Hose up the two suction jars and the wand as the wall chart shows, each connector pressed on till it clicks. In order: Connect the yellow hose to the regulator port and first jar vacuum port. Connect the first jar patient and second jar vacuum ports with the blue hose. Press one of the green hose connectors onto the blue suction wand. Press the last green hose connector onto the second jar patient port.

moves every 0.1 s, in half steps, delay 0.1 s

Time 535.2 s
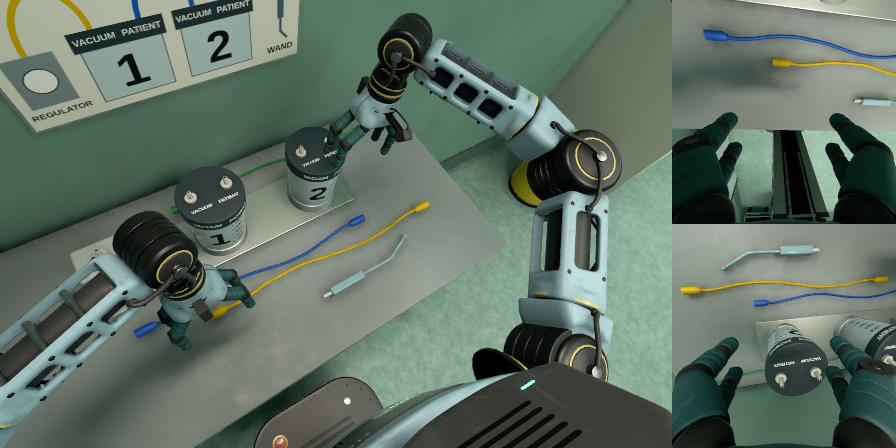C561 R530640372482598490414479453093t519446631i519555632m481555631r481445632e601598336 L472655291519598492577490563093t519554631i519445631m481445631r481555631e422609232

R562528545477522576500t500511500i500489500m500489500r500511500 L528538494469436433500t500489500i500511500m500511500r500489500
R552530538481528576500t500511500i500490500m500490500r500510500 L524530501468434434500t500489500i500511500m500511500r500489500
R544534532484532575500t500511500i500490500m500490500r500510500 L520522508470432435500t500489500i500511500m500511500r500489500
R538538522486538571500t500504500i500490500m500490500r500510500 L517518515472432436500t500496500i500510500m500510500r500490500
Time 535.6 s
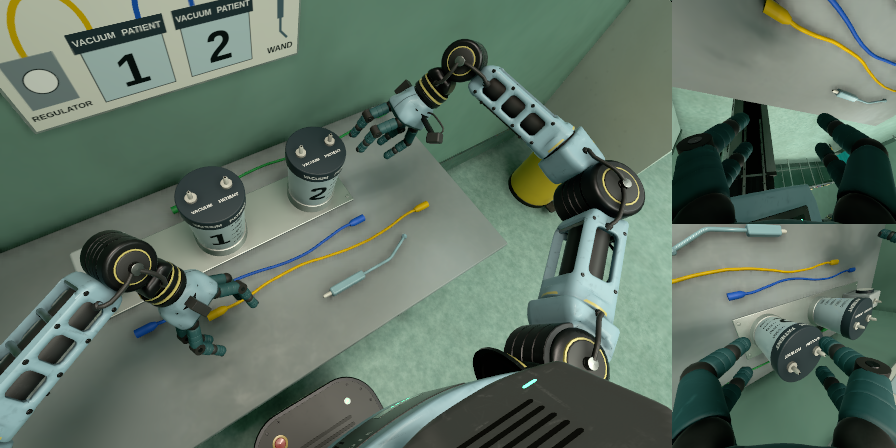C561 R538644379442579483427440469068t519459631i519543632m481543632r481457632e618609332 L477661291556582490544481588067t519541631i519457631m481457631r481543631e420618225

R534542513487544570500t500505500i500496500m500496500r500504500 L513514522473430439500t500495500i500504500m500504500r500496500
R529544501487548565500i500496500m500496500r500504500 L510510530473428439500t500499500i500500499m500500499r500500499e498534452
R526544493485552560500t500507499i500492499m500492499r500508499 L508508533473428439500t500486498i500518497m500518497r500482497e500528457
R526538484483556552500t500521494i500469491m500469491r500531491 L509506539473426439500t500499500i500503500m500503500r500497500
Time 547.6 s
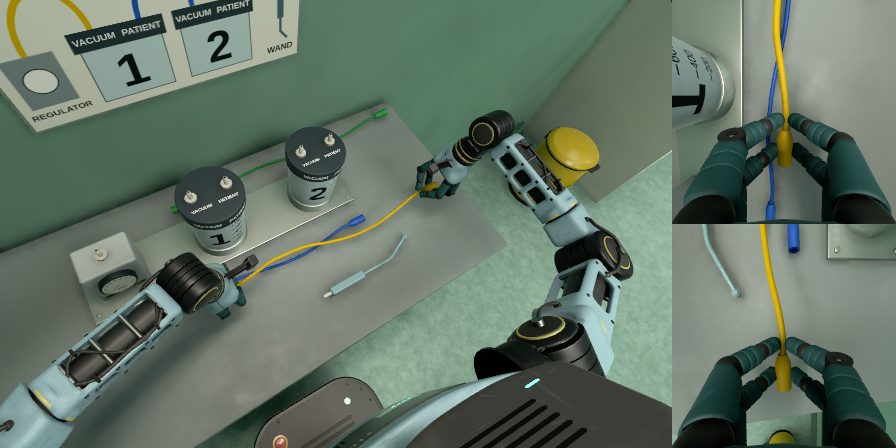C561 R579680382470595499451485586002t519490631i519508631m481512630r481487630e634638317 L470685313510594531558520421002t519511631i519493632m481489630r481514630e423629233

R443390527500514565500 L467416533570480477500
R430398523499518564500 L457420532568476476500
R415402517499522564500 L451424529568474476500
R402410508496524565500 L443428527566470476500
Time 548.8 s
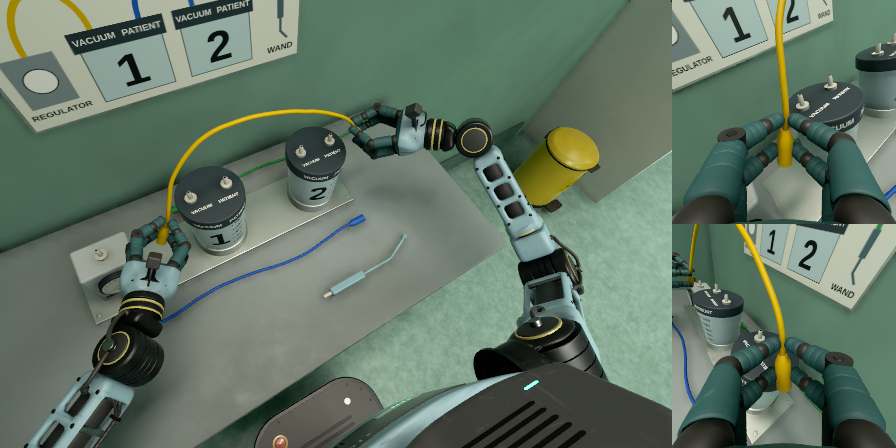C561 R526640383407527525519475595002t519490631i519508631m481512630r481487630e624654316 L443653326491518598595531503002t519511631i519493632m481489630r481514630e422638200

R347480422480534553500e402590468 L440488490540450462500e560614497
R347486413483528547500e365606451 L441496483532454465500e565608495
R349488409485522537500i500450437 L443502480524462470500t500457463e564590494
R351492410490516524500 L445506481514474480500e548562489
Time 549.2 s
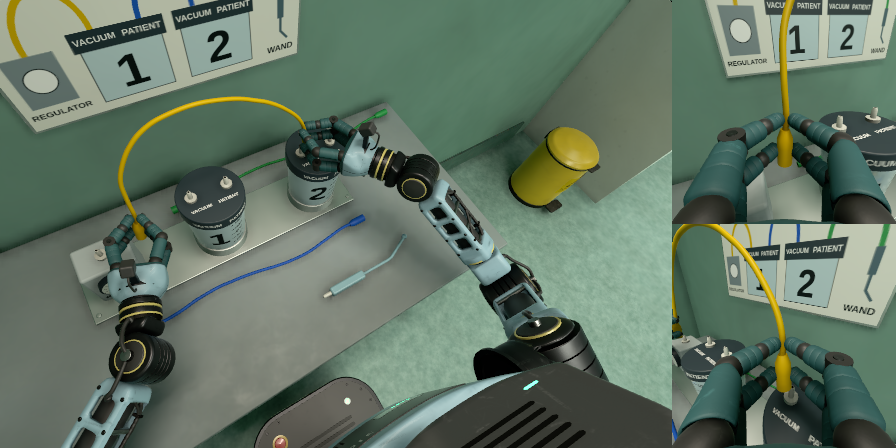C561 R502638372409506541540494591002t518490632i519508631m481512630r481487630e611667311 L434650325469502595595508531002t519511631i519493632m481489630r481514630e430653199

R350496412 L448508483e537540485
R351498415 L453508487e525526486
R351502417 L456508489m500549443e522520489
R359502421 L460508491e519518489
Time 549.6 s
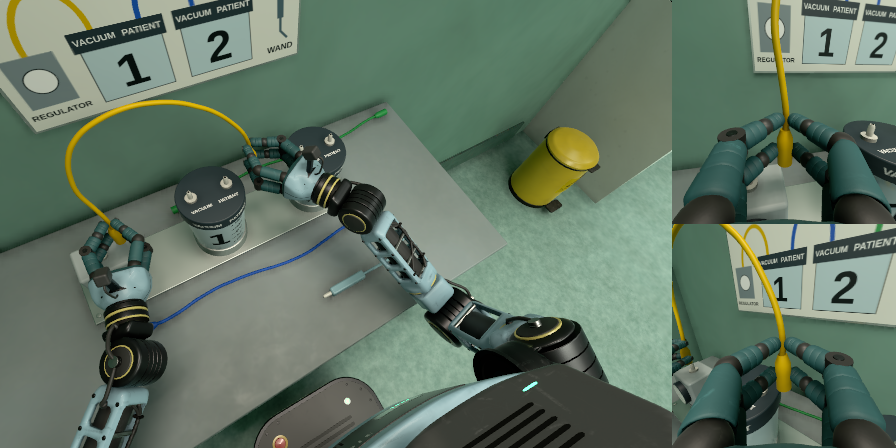C561 R478637359411501546546500589002t519489632i519508631m481512630r481487630e585678301 L425651322461500592592500539002t519511631i519493632m481489630r481514630e436661197

R369502426 L460508491e518516491
R392502438 L455506486e515512488
R418502454e437486474 L453504483e513508484
R450502470e465490489 L463502484e507504486
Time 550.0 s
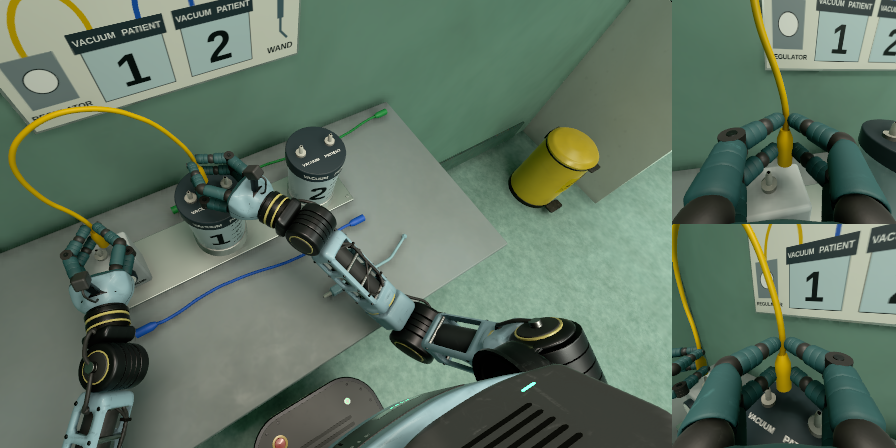C561 R457638349411500546546500589002t519489632i519508631m481512630r481487630e566678293 L418652321461500592592500539002t519511631i519493632m481489630r481514630e439663195

Le504502493
hold
hold
R501498498
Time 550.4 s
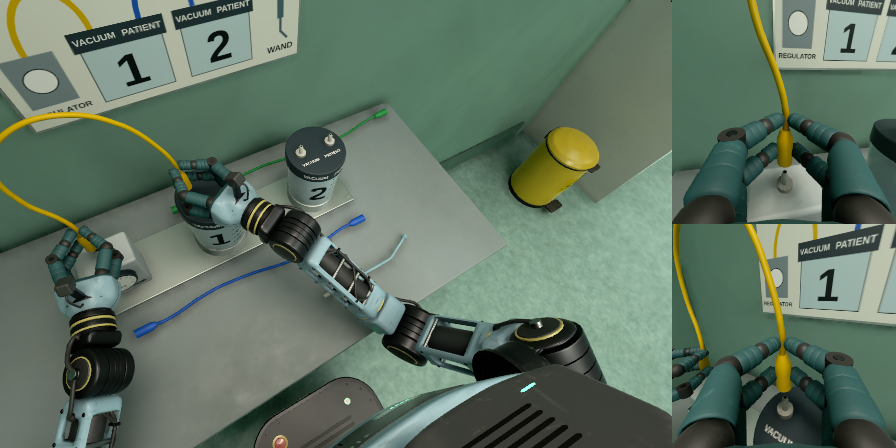C561 R453639346411500546546500589002t519489632i519508631m481512630r481487630e561677291 L414653319461500592592500539002t519511631i519493632m481489630r481514630e440664193

hold
Ri500450438
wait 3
R506500501 L505496498
hold
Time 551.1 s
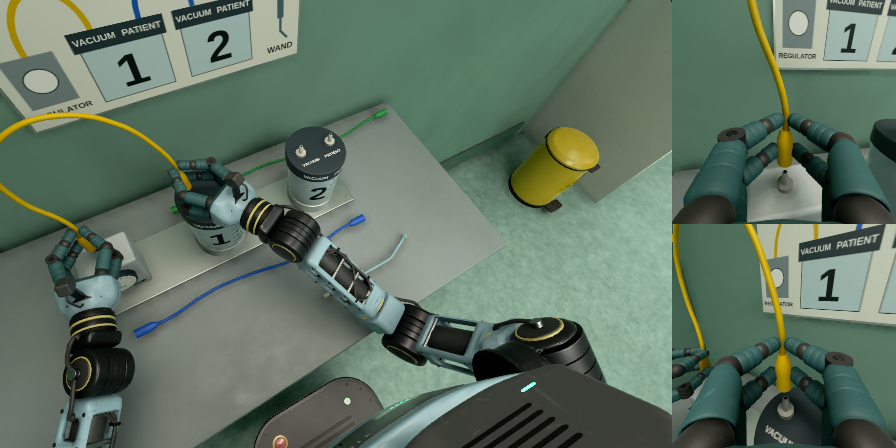C561 R452639346411500545545500589002t519489632i519508631m481512630r481487630e561676291 L414653319461500592592500539002t519511631i519493632m481489630r481514630e440664193

hold
R504498500
hold
hold
R504500500501500503500 L503500499504500502500
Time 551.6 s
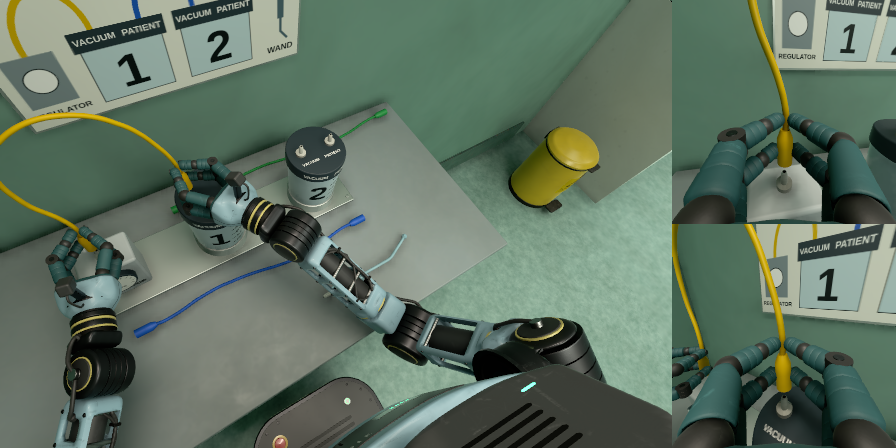C561 R453639346411500545545500589002t519489632i519508631m481512630r481487630e561677291 L414653319461500592592500539002t519511631i519493632m481489630r481514630e440664193

R504506502501500507500 L504504502507500504500
R504510502501500512500 L502510501511500505500
R504514500502500514500 L502514501512500506500
R504514500501500512500 L503516499511500505500
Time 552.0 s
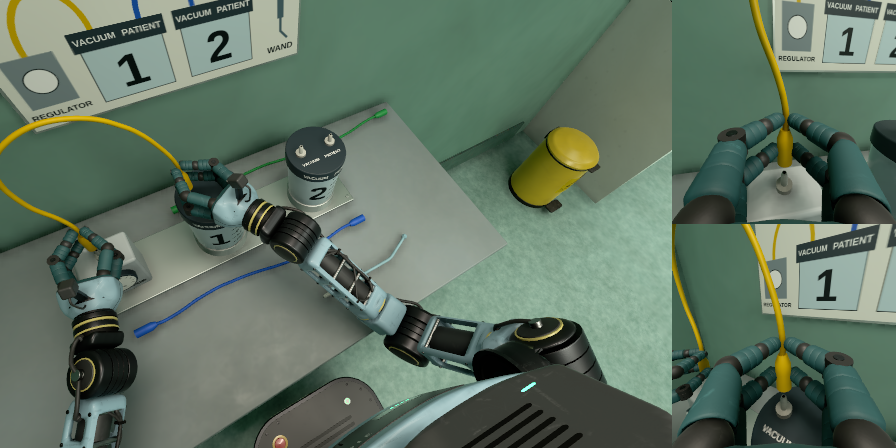C561 R453640347411497545545502589002t519489632i519507631m481512630r481487630e562677291 L414653319461496592592500539002t519511631i519493632m481489630r481514630e443667193

R504514500502500510500 L503514499508500506500e546536510
R504514500501500507500 L504516497
R504514500 L503514499
R503514499 L503514499
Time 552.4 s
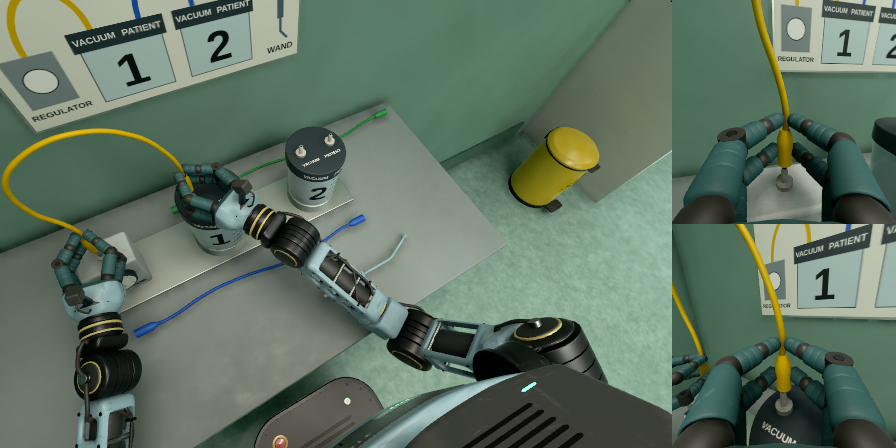C561 R453642347411492545545504589002t518489632i519507630m481512630r481487630e564678289 L414656319461491592592501539002t519511631i519493632m481489630r481514630e450672194

R503514499 L503514499
R503514499 L503514499
R503512499 L503512499
R503512499 L503512499
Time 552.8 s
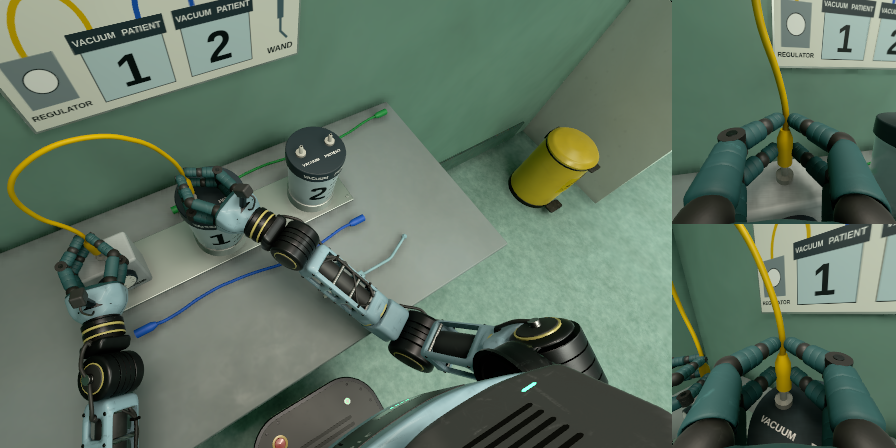C561 R453645347411491545545504589002t518489632i519507630m481512630r481487630e565679289 L414659319461491592592501539002t519511631i519493632m481489630r481514630e453674195

R504514500 L503512499t500457463
R504514500 L503512499
R504516500 L503516499
R504520502 L503518499
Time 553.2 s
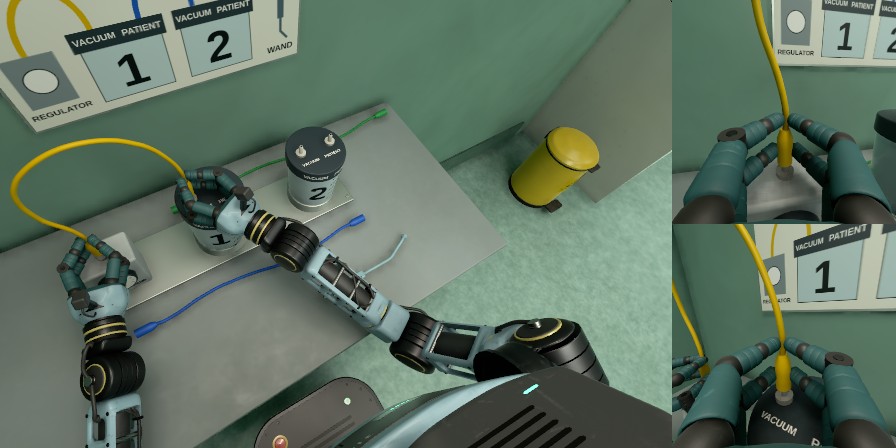C561 R453646346411491545545504589002t519489632i519507630m481512630r481486631e565679288 L414660319461490592592501539002t519511631i519493632m481489630r481514630e455675195

R504522502 L503522499
R504520502 L503520499
R504522502 L503522499
R502526501 L502524501
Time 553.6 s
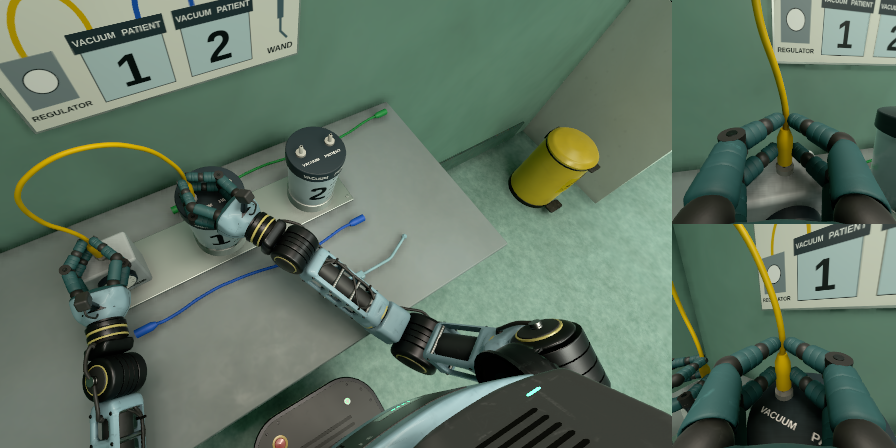C561 R453648346411490545545504589002t519489632i519507630m481512630r481486631e566679288 L414662319461489592592501539002t519511631i519493632m481489630r481514630e457677196

R502530501 L502528501
R501532503 L502532501
R501536503 L502536501
R501534503 L502536501
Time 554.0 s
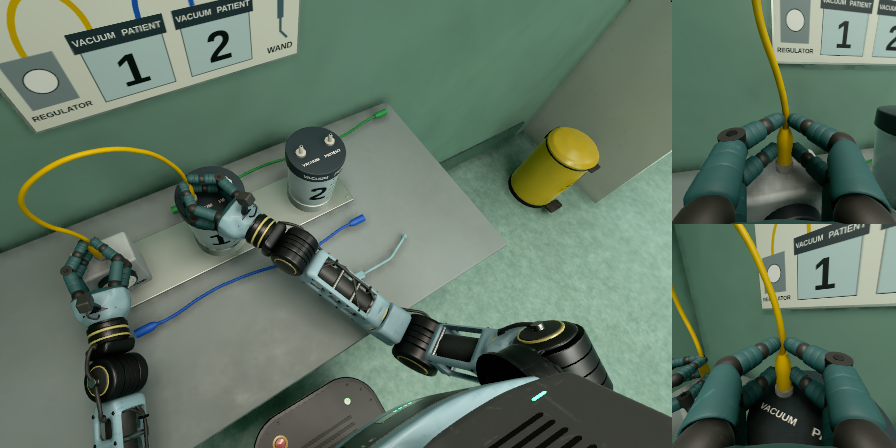C561 R453649346412489545545504589002t519489632i519507630m481512630r481487630e566679288 L414663319461488591592502539002t519511631i519493632m481488630r481514630e459678197

hold
R503528504 L502526501
R503524504 L502522501
R503518504 L502518501
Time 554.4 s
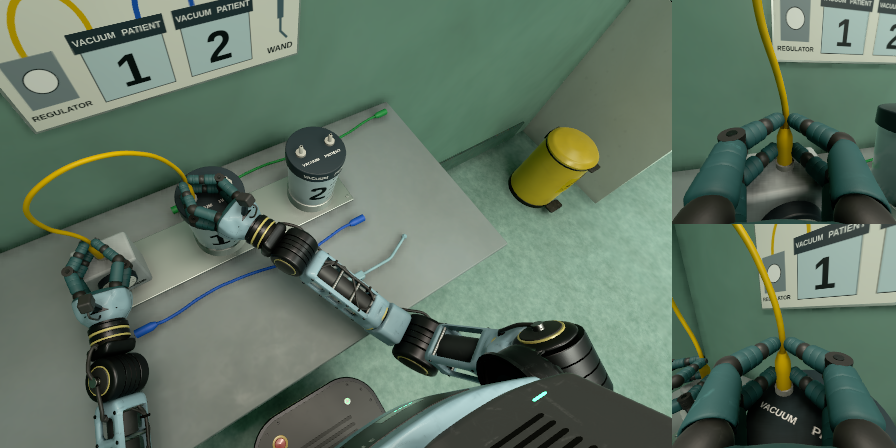C561 R453649346412488545545504589002t519489632i519507630m481512630r481487631e566679288 L414663319461488591592502539002t519511631i519493632m481488630r481514630e459678198

R503514504 L502512501
R503510504 L503508499
R504504502 L503504499
R504500502 L503500499
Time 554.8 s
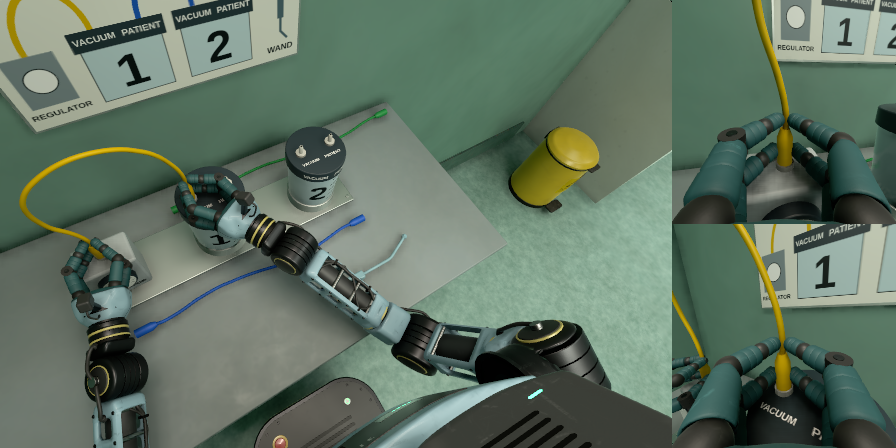C561 R453649346411490545545504589002t519489632i519507630m481512630r481486631e566679288 L414663319461489591592502539002t519511631i519493632m481488630r481514630e458678197

R504496502 L503496499
R504494502 L503494499
hold
L503494499
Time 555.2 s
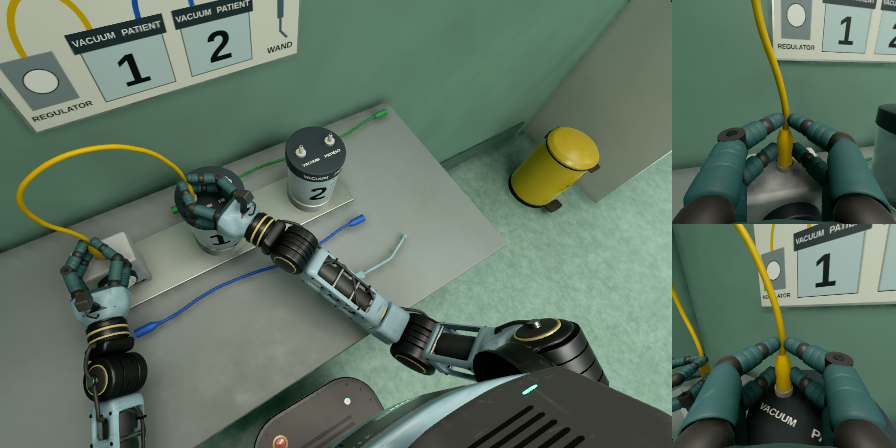C561 R453649347411491545545504589002t519489632i519507630m481511629r481486631e566679288 L414663319461491592592501539002t519511631i519493632m481489630r481514630e457677196

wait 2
Rt500542464i500451443m500452449r500550446 Lt500459466i500549440m500548448r500450447
R504496500t500525483i500465471m500466475r500537473 L504496497t500475484i500536469m500534474r500464474
R504498500t500494498i500498496m500501498r500502497 Lt500506498i500504493m500499497r500498497
Rt500477500i500526501m500522502r500481501 Lt500523500i500474499m500478501r500519500
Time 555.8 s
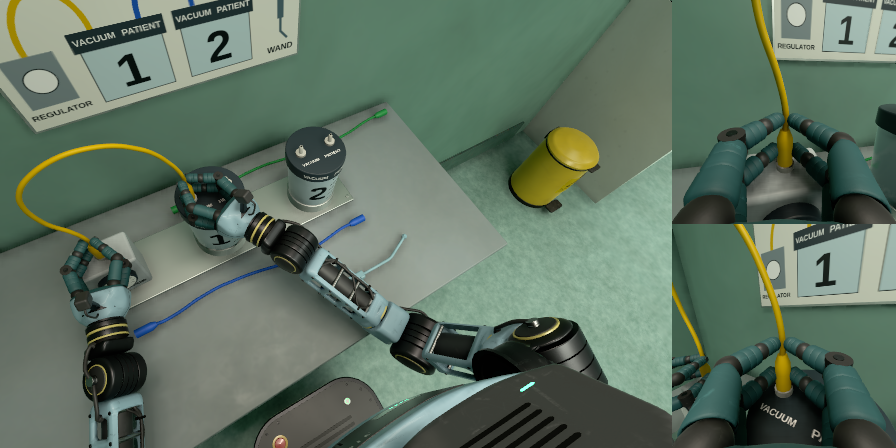C561 R453649347411492545545504589002t518489632i519507630m481512630r481486631e566679288 L414663319461491592592501539002t519511631i519493632m481488630r481514630e456676195

Rt500475500i500531501m500526502r500478500 Lt500526501i500470500m500475501r500522501
R509496496t500481500i500529501r500478500 L505498496i500470501m500477502r500522501
R534494486t500494500i500512500m500510500r500491500 L511498479493496501500t500506500i500487500m500490500r500509500
R567490474i500502500r500499500 L520494461485494503500i500498500m500498500r500502500
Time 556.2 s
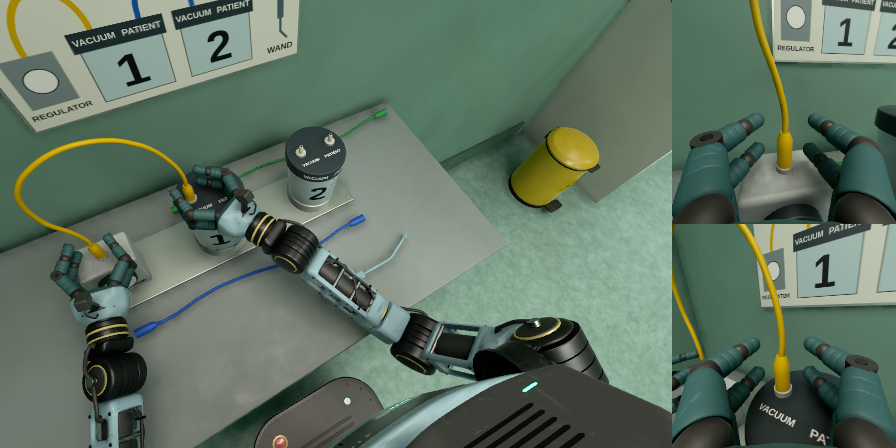C561 R454648346411491545545504589054t518465631i519535631m481534631r481465631e567680287 L414662319461491592592501539055t519536631i519465631m481465631r481535631e456676195

R608494465 L533492440467488508500t500498500r500498500e443440431
R638498463t500501500m500499500 L542494427451486508500m500502500
R655510474e652518484 L546502427436484506500
R660522485 L548512432428488501500m500501500
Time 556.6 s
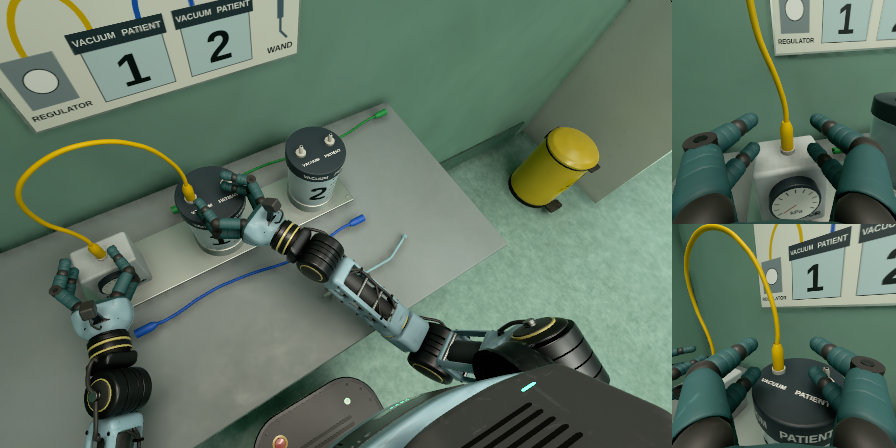C561 R468648342411492546546504589053t518465631i519535631m481535631r481465631e578683284 L418661311456503590590510543053t519535631i519466631m481465631r481535631e450669186

R660534503501496494500 L545524442422496498500
R654542516501490485500 L542530449421504496500
R636542525504482466500 L534532459428510492500
R614540527504474448500 L529530470436516490500
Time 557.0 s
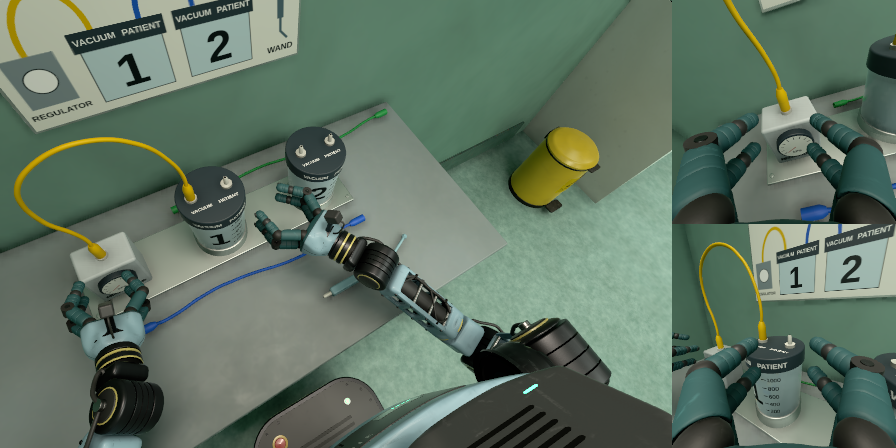C561 R493653342410495544544502590053t518466631i519534631m481535631r481466631e607681285 L425665301453537580588527539052t519534631i519466631m481466631r481534631e435653183

R595538529506468436500 L523530478443522489500
R585540532505466428500 L518528482447526489500
R583542540504468426500 L515528488452532489500
R584542547504470426500 L514528489454536490500
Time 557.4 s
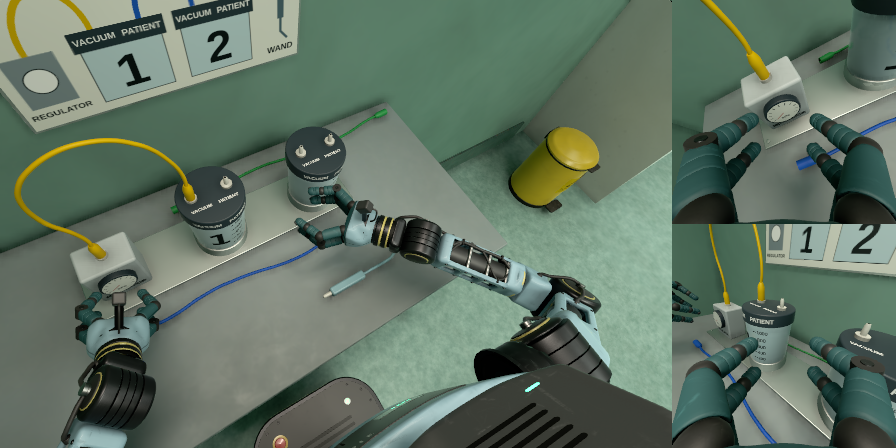C561 R509660345407522529526488596052t518466631i519534631m481535631r481466631e633655306 L429671297463564567593532520052t519534631i519466631m481466631r481534631e429645187

R581542548504468426500 L513530493453540492500
R573540542504466426500 L512530495453546492500
R562540536503464428500 L512528499452552493500
R555542533503464428500 L511528501452556493500
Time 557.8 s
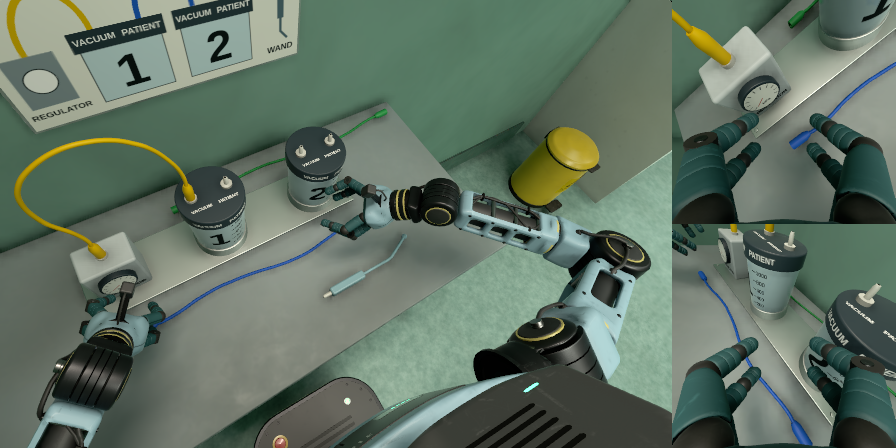C561 R522669353420558515503479598052t518466631i519534631m481535631r481466631e637634316 L431676295480582553595529491052t519534631i519466631m481466631r481534631e426644192

R549542532504464426500 L511528501453560496500
R543544531504464426500 L510528503452562498500
R535542529504466426500 L510526503453564500500
R529540526505466428500 L509524505455564504500
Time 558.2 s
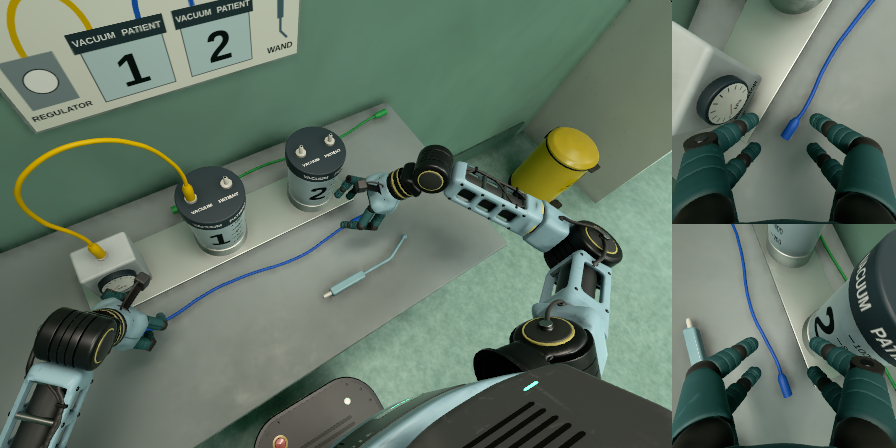C561 R532678359451587502471482594052t518466631i519534631m481535631r481466631e625640324 L433682295498595530585517450052t519534631i519466631m481466631r481534631e426648207

R523538521506468431500 L507522504460560504500
R519536516506472436500 L505520503466552505500
R512534511506478449500 L504518500472540506500
R507532508504484462500 L504518500481530506500
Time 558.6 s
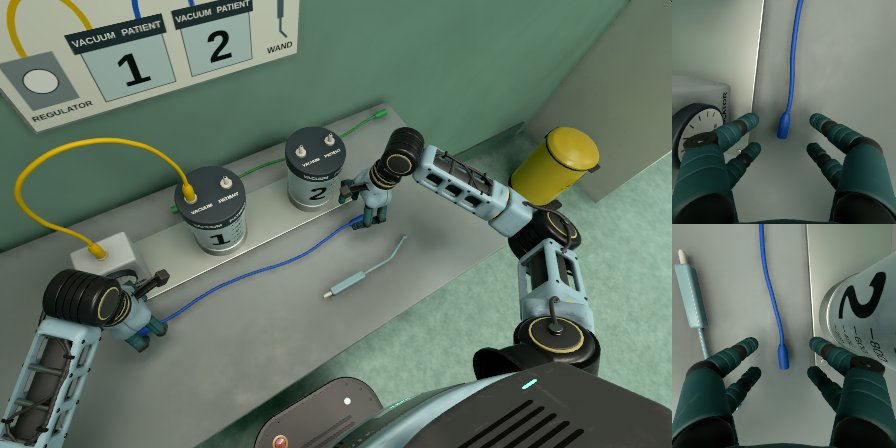C561 R536684362482598498452493588052t518466631i519534631m481535631r481466631e614641330 L434686296502600510566506425052t519534631i519466631m481466631r481534631e426649216

R504522505503490477500 L503512499489518503500
hold
hold
hold
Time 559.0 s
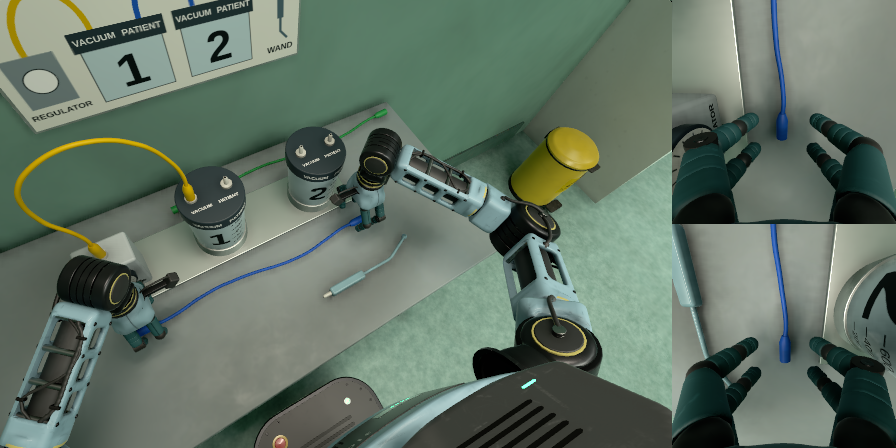C561 R537688363499600499445500584052t518466631i519534631m481535631r481466631e607642332 L434688296500600501555500417052t519534631i519466631m481466631r481534631e427649220

hold
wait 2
R499500497 L498500499
R497500496
hold
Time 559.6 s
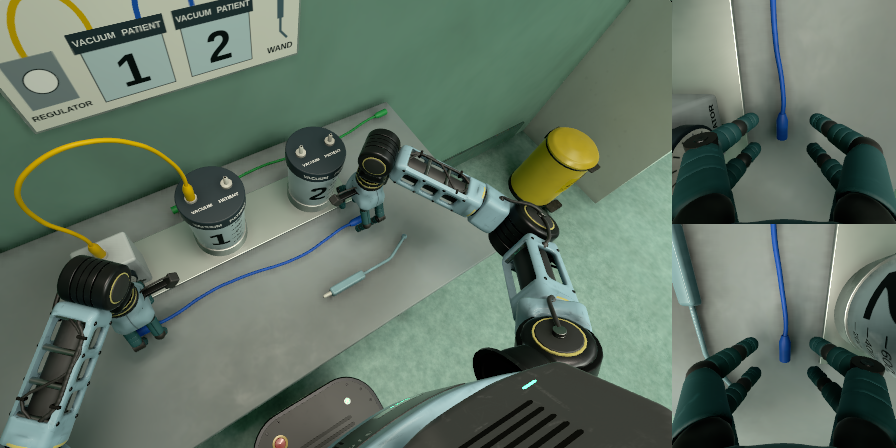C561 R537688363499600499445500584052t518466631i519534631m481535631r481466631e607642332 L434688296500600501555500417052t519534631i519466631m481466631r481534631e427649221

hold
hold
R501514498t500505500i500495500m500495500r500505500 L501514498t500495500i500505500m500505500r500495500
R499528497499500502500 L500528500501500498500
R500542496498500504500t500505500i500495500m500495500r500505500 L500542500502500496500t500495500i500505500m500505500r500495500
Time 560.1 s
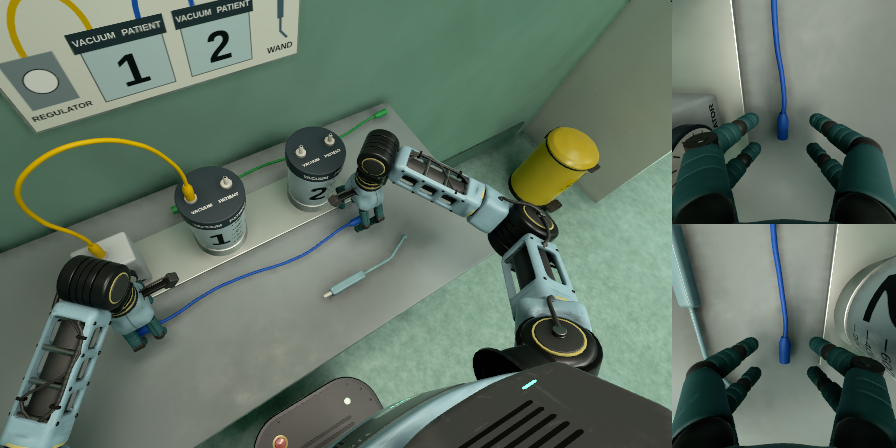C561 R537689363499600499445500584051t518467631i519534631m481534631r481466631e607642332 L434689296500600501555500417051t519533631i519467631m481466631r481533631e427649221

R500548496t500505500i500495500m500495500r500505500 L500548500t500495500i500505500m500505500r500495500
R500548496498500504500t500505500i500495500m500495500r500505500 L500546500t500495500i500505500m500505500r500495500
R499542497t500505500i500495500m500495500r500505500 L500542500503500499500t500495500i500505500m500505500r500495500
R499532497t500505500i500495500m500495500r500505500 L501532498t500495500i500505500m500505500r500495500
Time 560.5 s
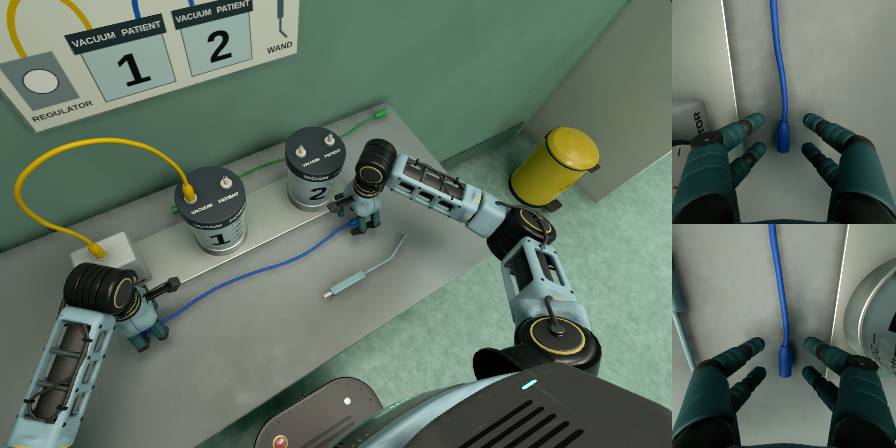C561 R537696363498600498445500584038t518473631i519528631m481528631r481472631e607645331 L434696296502600501555500417038t519527631i519473631m481472631r481527631e428651220

R501522498t500505500i500495500m500494500r500505500 L501522498t500495500i500505500m500505500r500495500
Rt500505500i500495500m500495500r500505500 L499512497t500495500i500505500m500505500r500495500
R501506498t500505500i500495500m500495500r500505500 L501506498500500500500t500495500i500505500m500505500r500495500
Rt500505500i500495500m500495500r500505500 Lt500495500i500505500m500505500r500495500
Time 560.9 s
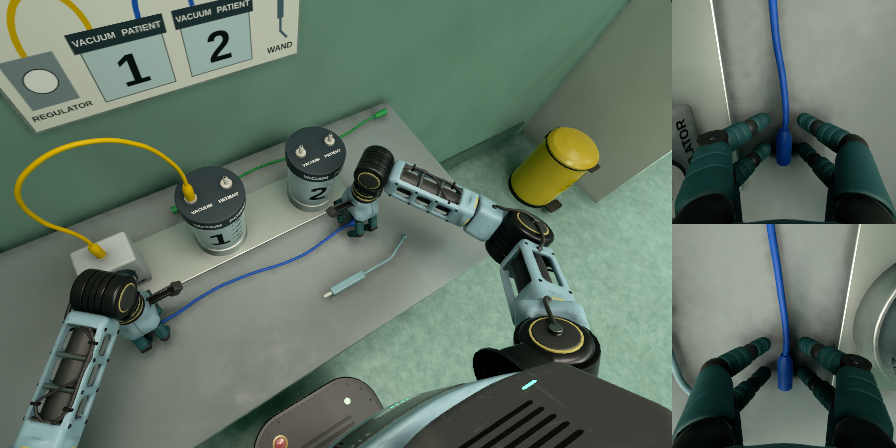C561 R536700363497600498445500584026t518479631i519522631m481523631r481478631e607646330 L434700296502600502555500417026t519520631i519478631m481478631r481522631e428652219

Rt500505500i500495500m500495500r500505500 Lt500495500i500505500m500505500r500495500
Rt500505500i500495500m500495500r500505500 Lt500495500i500505500m500505500r500495500
Rt500505500i500495500m500494500r500505500 Lt500495500i500505500m500505500r500495500
Rt500505500i500495500r500505500 Lt500495500i500505500m500505500r500495500
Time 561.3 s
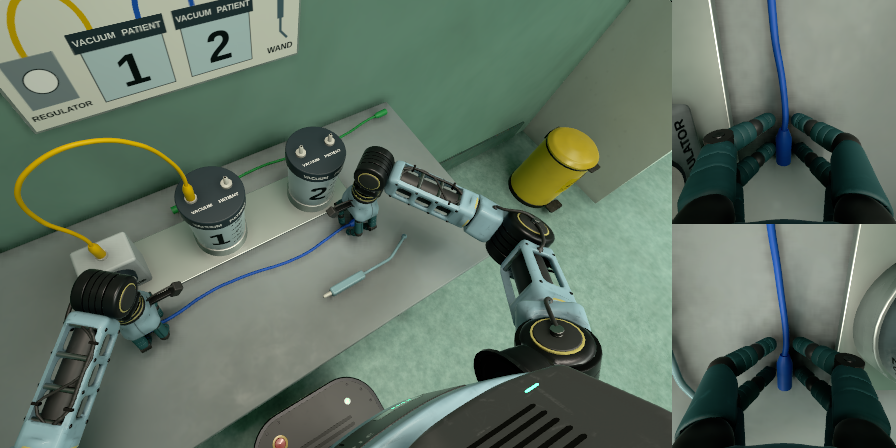C561 R536700363497600499445500584014t518486631i519516631m481520631r481483631e607646330 L434700296502600502555500417014t519514631i519484631m481483631r481518631e429652219

Rt500505500i500495500m500499500r500505500 Lt500495500i500505500m500505500r500495500
Rt500505500i500495500r500501500 Lt500495500i500505500m500499500r500501500
Rt500505500i500495500 Lt500495500i500505500m500499500r500501500
Rt500506500i500494500r500499500 Lt500494500i500506500
